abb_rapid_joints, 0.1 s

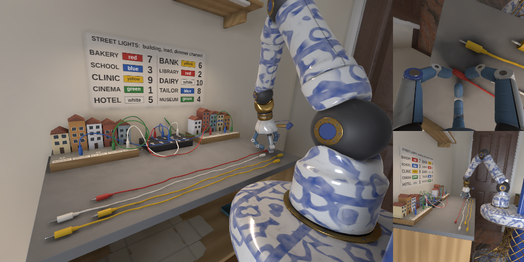R joints 14 31 -24 114 -8 30 -110, 394 -306 14, -5 -29 -95, 14 94 -30, 28, tips 0 -22 132, 19 11 133, -19 11 133. Torso joints 492. Base. Camera -41 406 279, 79 -57 -25, -57 -82 4
MoveAbsJ [14.4,30.6,-23.8,114.5,-7.6,29.7,-109.7], vmax, fine, tool0;
g_MoveTo 28.2;
Set_thumb [0.0,-22.0,132.5];
Set_index [18.8,11.1,132.8];
Set_middle [-19.3,11.3,132.9];
Set_torso [492.3];
Set_base [0.0,0.0,0.0];

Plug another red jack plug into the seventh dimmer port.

MoveAbsJ [15.1,32.0,-23.3,114.5,-7.2,28.1,-109.7], vmax, fine, tool0;
g_MoveTo 28.5;
Set_thumb [0.0,-22.2,132.4];
Set_index [18.8,11.0,132.8];
Set_middle [-19.4,11.3,133.1];
Set_base [-0.1,0.1,0.0];
